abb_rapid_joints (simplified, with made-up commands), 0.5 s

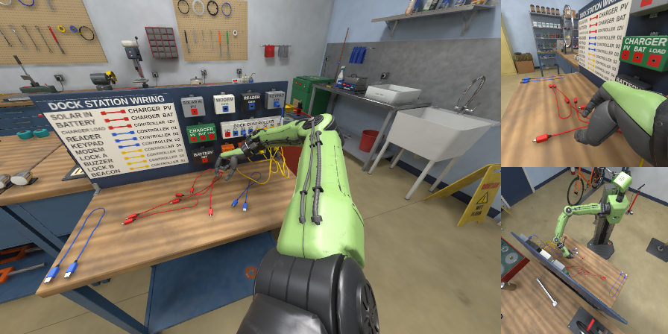R joints -34 103 69 54 121, 473 -491 108, 5 57 -82, 98 13 15, 15, tips 15 25 124, 16 68 126, 6 43 74, -10 40 66. Torso joints 654. Base. Head -60 36. Camera 95 -76 546, 41 -70 -58, -86 -50 0
MoveAbsJ [-34.0,102.8,68.9,54.0,121.4], v10, fine, tool0;
g_MoveTo 15.5;
Set_thumb [15.1,25.3,124.4];
Set_index [15.6,68.3,125.8];
Set_middle [5.8,43.2,73.9];
Set_ring [-10.0,40.1,66.1];
Set_torso [654.3];
Set_base [0.0,0.0,0.0];
Set_head [-59.8,35.5];

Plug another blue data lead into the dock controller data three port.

MoveAbsJ [-37.3,90.3,59.3,64.1,129.9], v300, fine, tool0;
g_MoveTo 15.6;
Set_thumb [15.2,25.2,124.4];
Set_index [15.4,68.4,125.8];
Set_middle [5.7,43.2,74.0];
Set_ring [-10.0,39.8,66.3];
